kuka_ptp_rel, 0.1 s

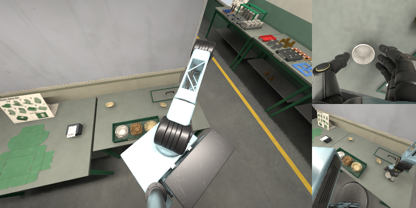R joints 65 73 0 108 -42 -2 -16, 290 -481 54, 2 -1 -100, 99 -12 2, 79, tips 0 -52 176, 30 50 178, 0 50 178, -30 49 178. Torso joints 867. Base. Camera -7 157 1184, 40 -35 -85, -66 -75 0

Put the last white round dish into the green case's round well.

PTP_REL {A1 0.04, A2 0.28, A3 -0.06, A4 -0.20, A5 -0.01, A6 -0.13, A7 -0.04}
GRIP(70.3)
SET_thumb({thumb_x 0.0, thumb_y 1.2, thumb_z 0.0})
SET_index({index_x 0.0, index_y -1.2, index_z 0.0})
SET_middle({middle_x 0.0, middle_y -1.2, middle_z 0.0})
SET_ring({ring_x 0.0, ring_y -1.3, ring_z 0.0})
